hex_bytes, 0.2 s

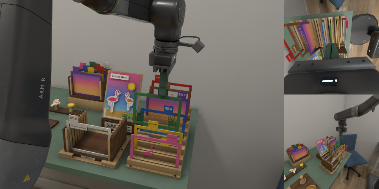R 74 278 667, 0 100 0, -26 0 -96, 2. Camera 518, 2 40 92, 100 -4 0

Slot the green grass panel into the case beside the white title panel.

6228376D1800800800FFF
